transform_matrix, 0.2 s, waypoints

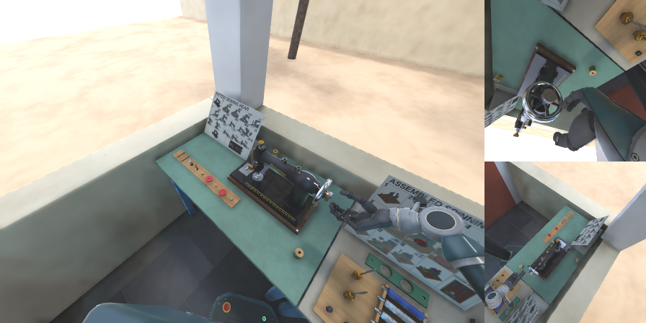R 471 -240 285, 50 87 -1, -21 12 -97, 51, tips 15 14 124, 24 79 126, 6 80 125, -10 40 66, -21 39 60. Base. Head 13 49. Camera 128 12 798, 65 15 -75, 22 -98 0
matrix: 0.839 -0.215 0.500 0.471 -0.486 0.117 0.866 -0.240 -0.245 -0.970 -0.006 0.285; gripper: 0.051; thumb: 0.015 0.014 0.124; index: 0.024 0.079 0.126; middle: 0.006 0.080 0.125; ring: -0.010 0.040 0.066; little: -0.021 0.039 0.060
base: 0.000 0.000 0.000
head: 0.224 0.847

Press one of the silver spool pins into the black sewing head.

matrix: 0.840 -0.215 0.498 0.460 -0.483 0.120 0.867 -0.222 -0.246 -0.969 -0.003 0.311; gripper: 0.050; index: 0.024 0.080 0.126; little: -0.021 0.039 0.059
head: 0.222 0.847
